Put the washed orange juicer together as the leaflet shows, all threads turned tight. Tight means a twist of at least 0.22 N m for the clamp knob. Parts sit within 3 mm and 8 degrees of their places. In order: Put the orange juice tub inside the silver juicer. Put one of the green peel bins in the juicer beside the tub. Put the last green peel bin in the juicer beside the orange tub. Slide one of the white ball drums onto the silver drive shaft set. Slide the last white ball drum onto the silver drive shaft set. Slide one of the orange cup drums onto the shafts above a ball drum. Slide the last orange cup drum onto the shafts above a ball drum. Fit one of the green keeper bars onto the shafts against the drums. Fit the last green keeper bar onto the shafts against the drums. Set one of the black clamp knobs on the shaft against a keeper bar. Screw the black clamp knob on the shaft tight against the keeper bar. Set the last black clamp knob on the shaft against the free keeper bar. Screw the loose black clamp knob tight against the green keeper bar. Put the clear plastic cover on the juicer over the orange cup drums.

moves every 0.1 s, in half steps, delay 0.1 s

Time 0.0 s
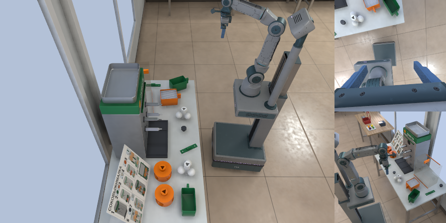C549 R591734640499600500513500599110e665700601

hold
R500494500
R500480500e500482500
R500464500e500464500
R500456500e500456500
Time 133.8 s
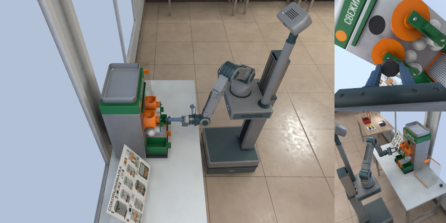C549 R493804501400501502502580560040e582727526

hold
hold
R489500502
R479500502
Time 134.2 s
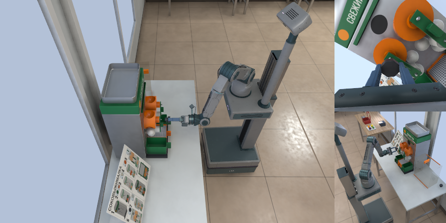C549 R492804501400500501500580561040e582727526

R477500502
R479500502
R484500501
R487500502494500501500
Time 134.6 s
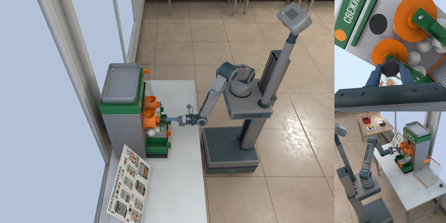C549 R488804501400500501500580561040e580728527

R494500501459500500500
R496500501422500501500
R496500501404500501500
R496502499400500502500
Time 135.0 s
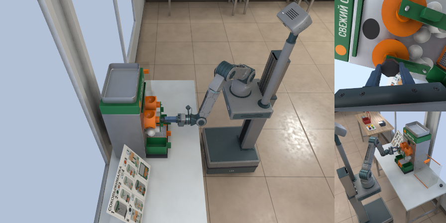C549 R487804501400499501500596527040e577728529

R496504501398500502500
R496504501398500502500
R495504503400500502500
R495502503400500500500
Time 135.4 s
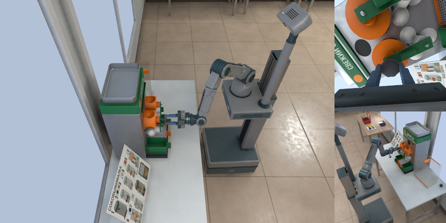C549 R487804501400499501499589454040e571728535

R495502503398500500500
R496502501398502500500
R498502502400502500500
R502502500404500499500e476510526
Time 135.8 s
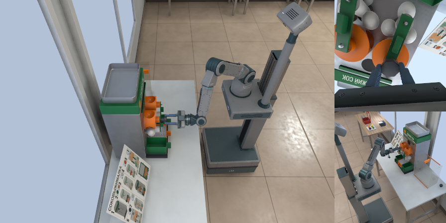C549 R487804501400499501499533406040e565730542

R506502501427500499500
R508502502455500499500
R508502502480500500500
hold
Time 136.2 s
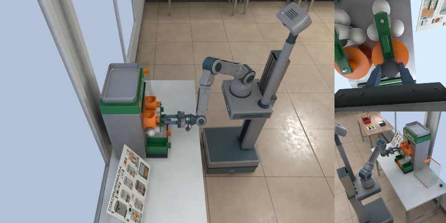C549 R487804501400498501499488401040e561732546

hold
R508502502498500498516
hold
R506500501500500500500
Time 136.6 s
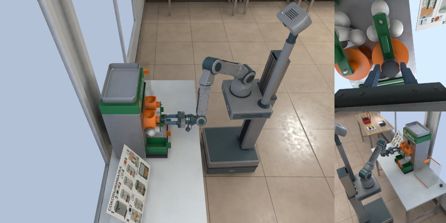C549 R487804501400499501499487401056e561732547

hold
R500500500508502500500
R500500502545500499500
R500498500586500499500
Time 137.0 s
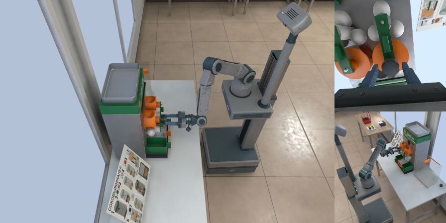C549 R488804501400499501499494400056e561732546

R500498500606500499500
R500498500610500500500
R500500500610500500500
R500500500611500498500
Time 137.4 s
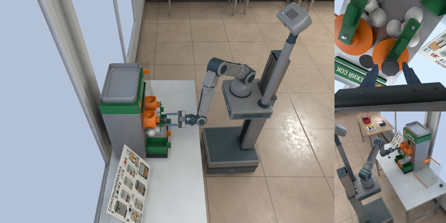C549 R488804501400499501498566425056e567729540

R500498500611500498500
R500498500608500499500
R500500500608500499500
R500500500610500500500e533500466
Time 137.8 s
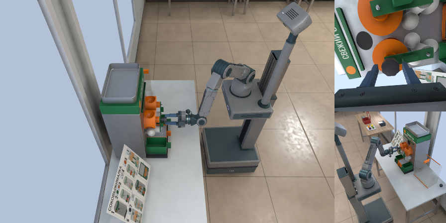C549 R487803501400499501499600497056e573728533

R500500500611500498500
R500500500611500498500
R500500502610500500500
R500500500610500500500
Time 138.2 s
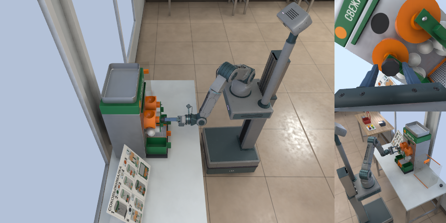C549 R487803501400499501500569572056e580728527

R500500500608502499500
R500500500608502499500
R498500500611500498500
R498500500611500498500
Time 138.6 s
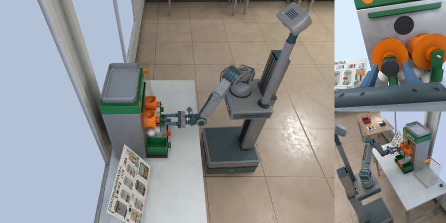C549 R487804501400499501501494600056e586730521

R500500502610500500500
R500500500610500500500
R500500500608500499500
R500500500608500499500
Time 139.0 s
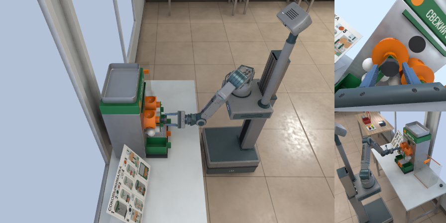C549 R487804501400499501501423563056e592732515

R500500502610500500500
R500500500610500500500e539526467
R500500500610502500500
R500498500604502499500
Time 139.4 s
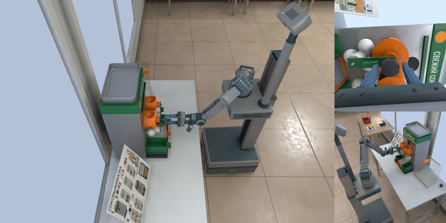C549 R487804501400500501500401486056e600737508

R500500502578500499500
R500500502547500499460
R500500500520500500460
R500500500506500501460
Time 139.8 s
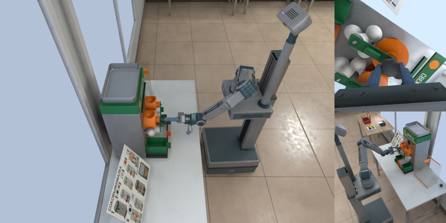C549 R487804501400500501499420440040e606741504

hold
R500500500492500500500
R500500500453500501500
R500500500412500501500
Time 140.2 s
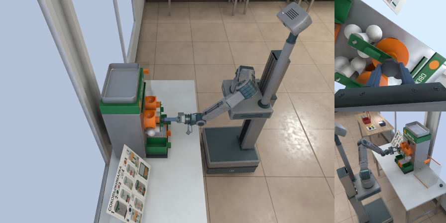C549 R487804501400500501500417445040e606741503

R500500500394500501500
R500500500390500500500
R500500500390500500500
R500500500390500500500
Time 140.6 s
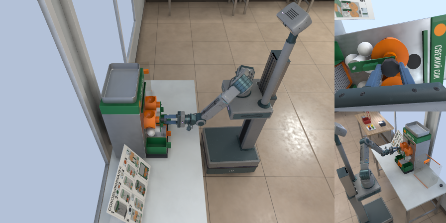C549 R487804501400500501501402520040e599736509

R500500500390500500500
R500500500390500500500
R500498500390500500500
R500498500390500500500
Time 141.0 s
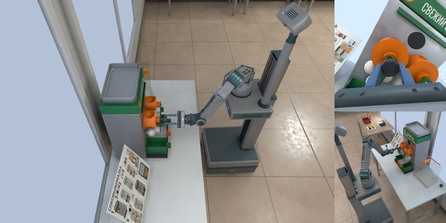C549 R486804501400500501501448585040e591732516

R500498500390500500500
R500498500391500503500
R500498500389500502500
R500498500390500500500
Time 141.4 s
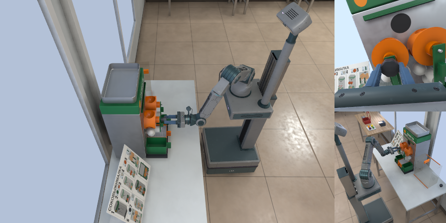C549 R486804501400499501501527596040e584729522

R500498500390500500500
R500498500390500500500
R500498500390500500500
R500500502390500500500e475500523
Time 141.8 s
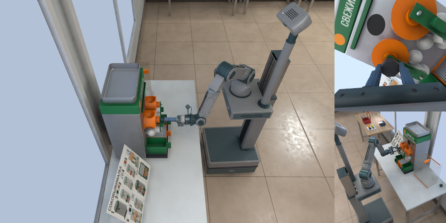C549 R486804501400499501500589545040e578728529

R500500502390502500500
R500500500390502500500
R500500500390500500500
R500500500390500500500
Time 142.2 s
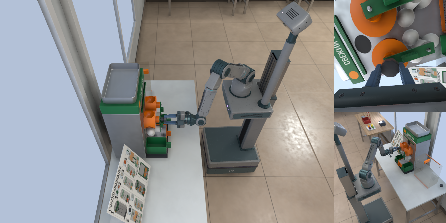C549 R486803501400499501498593464040e572728534

R500500500390500500500
R500500500390500500500
R500500500390500500500
R500500500396500501500
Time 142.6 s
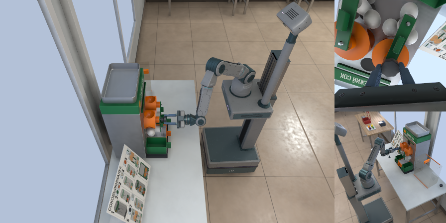C549 R486803501400499501498537407040e565730542

R500500500422500501500
R500500500453500501500
R500500500480500500500
hold
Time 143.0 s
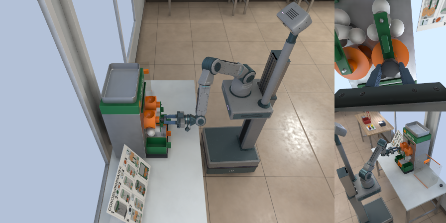C549 R486803501400499501499488401040e560732547

hold
R500500500500500500516
hold
hold
hold
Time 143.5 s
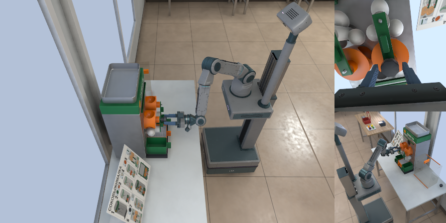C549 R486803501400499501499487401056e560732547

R500500502506500499500
R500500500545500499500e518490481
R500500500588500499500
R502498498606500499500
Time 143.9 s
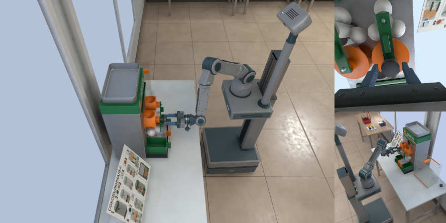C549 R486804501400499501499501400056e561732546

R500500500608500499500
R500500502610500500500
R500500502611500498500
R502498500611500498500
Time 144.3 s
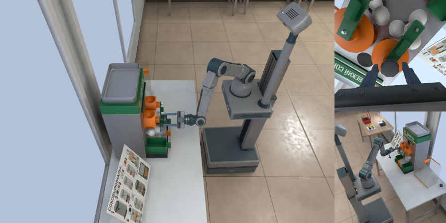C549 R486804501400499501498573432056e568729538

R502498500610500500500
R500500500610500500500
R500502500609500497500
R500500502609500497500
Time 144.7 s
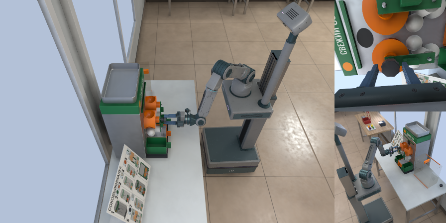C549 R486803501400499501499600508056e574728532

R500500502610500500500
R500500500610500500500
R500500500610502500500e535506466
R502498500610500500500
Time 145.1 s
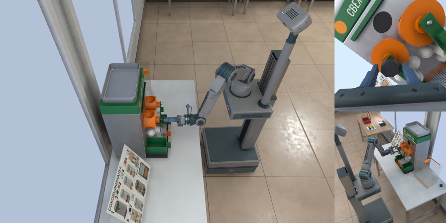C549 R486804501400499501500562579056e580729526

R502500500609500497500
R500500502608502499500
R500500500610500500500
R500500498611500498500
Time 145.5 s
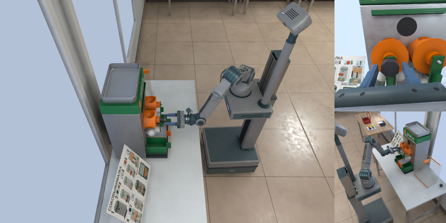C549 R486804501400499501501484599056e587730519

R500500500610500500500
R500500502610500500500
R502500500610500500500
R502498500608500499500
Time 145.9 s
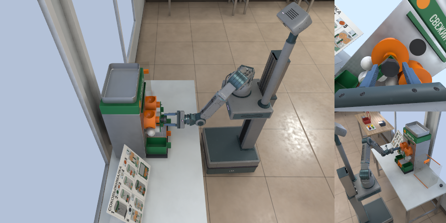C549 R486804501400499501501416555056e594733513

R500500500608502499500
R500502502610502500500
R500500500604500499500
R502498500578500499500
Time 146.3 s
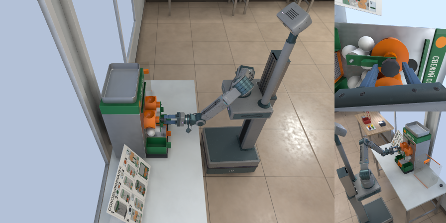C549 R486804501400499501500403476056e601738507

R500498500547500499460
R500500500522500500460
R500500502506500501460
R500500500500500500490
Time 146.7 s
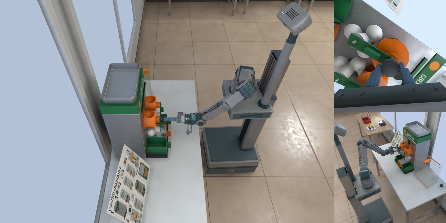C549 R486804501400500501499421439040e605741504

R500500500492500500490
R500500500453500501490
R500500502412500501500
R500500502394500501500
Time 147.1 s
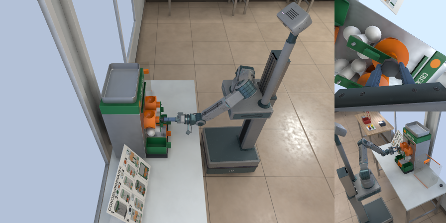C549 R486804501400500501500413451040e604740505

R500500502390500500500
R500500502390500500500
R500500502390502500500
R500500502390502500500
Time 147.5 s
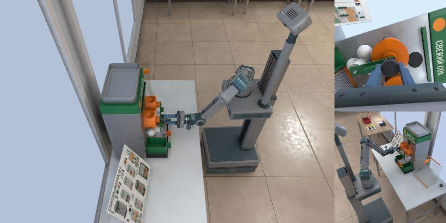C549 R486804501400500501501404530040e596735511

R500500502390500500500
R500500502390500500500
R500500500390500500500
R500500500390500500500e473492523
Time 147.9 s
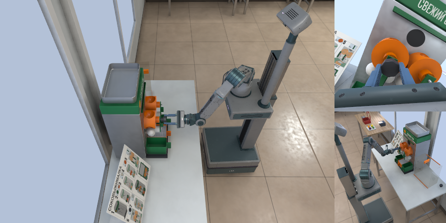C549 R486804501400499501501457590040e589731518

R500500500390500500500
R500500502390500500500
R500500502390500500500
R500500502390500500500
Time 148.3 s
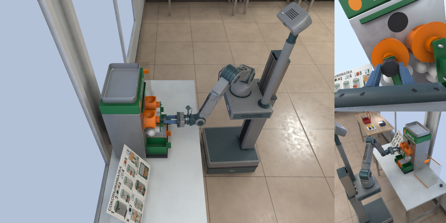C549 R486804501400499501500537593040e582729523

R500500502390500500500
R500500500390500500500
R500500500390500500500
R500500500390500500500
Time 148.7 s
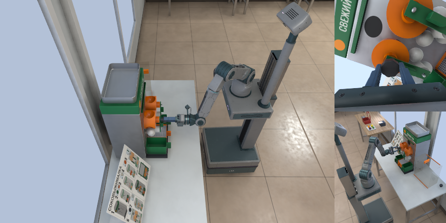C549 R486804501400499501499594535040e576728530

R500500500390500500500
R500500502390500500500e476502528
R500500502390500500500
R500500500390500500500
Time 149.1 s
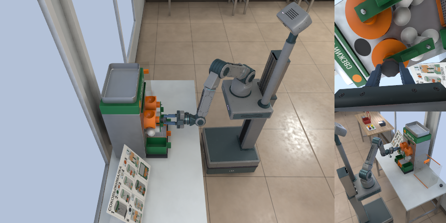C549 R485803501400499501498589455040e570729536

R500500500390500500500
R500500500390500500500
R500500500396500499500
R500500500422500501500
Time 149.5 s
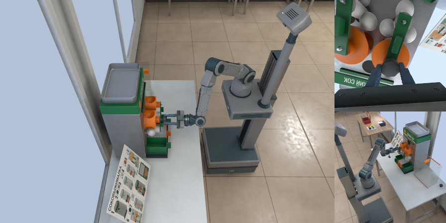C549 R485803501400499501498527404040e563731544

R500500500453500501500
R500500500480500500500
hold
hold
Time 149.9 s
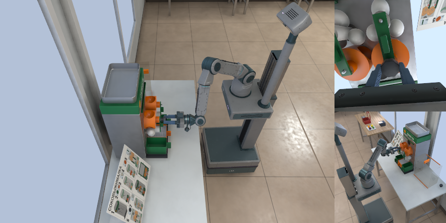C549 R485804501400499502499488401040e560733548

R500500500500500500516
hold
hold
hold
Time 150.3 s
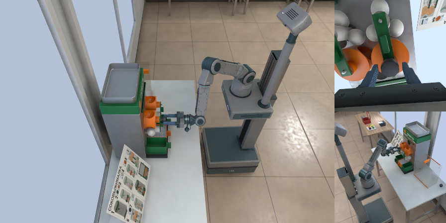C549 R485804501400499502499487401056e560733547

R500500502506500499500
R500500502545500499500
R502500500588498499500
R502498498606500499500
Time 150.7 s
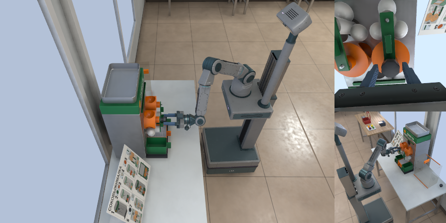C549 R485804501400499501499510401056e561732546

R500498500608500499500
R500500502610500500500e534490462
R500500502610500500500
R500498500611500498500
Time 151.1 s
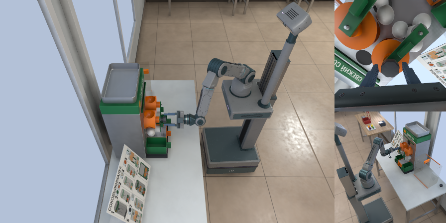C549 R485804501400499501498580440056e567730539

R500498500611500498500
R500500502608500499500
R502502500608500499500
R500500500610502500500
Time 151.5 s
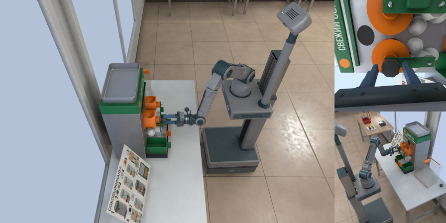C549 R485803501400499501499598518056e574728532

R500500500610500500500
R500500500611500498500
R502500502611500498500
R500498500608500499500
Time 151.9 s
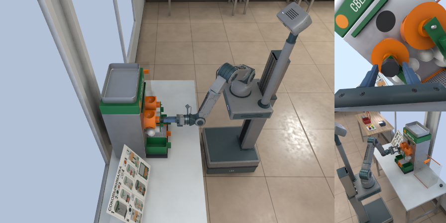C549 R485804501400499501500553585056e580729526

R500500500608500499500
R500500500610502500500
R502500500610502500500
R500500500610500500500e537514467
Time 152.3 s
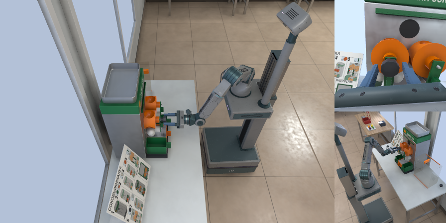C549 R485804501400499501502474597056e586731519

R500500502611500498500
R502500500611500498500
R502500500608500499500
R500498500608500499500
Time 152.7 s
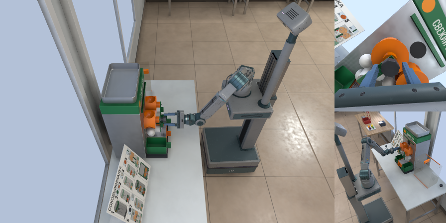C549 R485804501400500501501411546056e594734513

R500500500610500500500
R500500502610500500500
R500500502604500499500
R500500500578500499500
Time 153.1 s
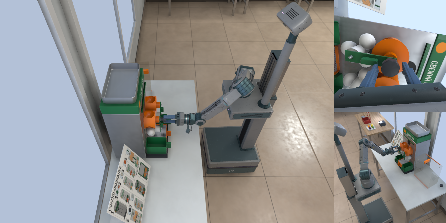C549 R485804501400500501500406467056e601739506

R502500500547500501460
R500498500520500500460
R500500502506502499460
R500500502500502500490
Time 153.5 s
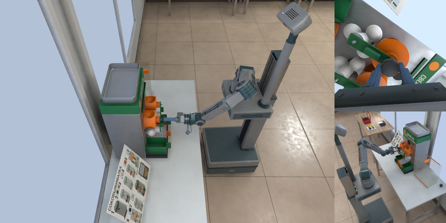C549 R486804501400500501500421439040e605742503

R500500502492500500490
R500500502453500501490
R500500502412502501500
R500500502394500501500
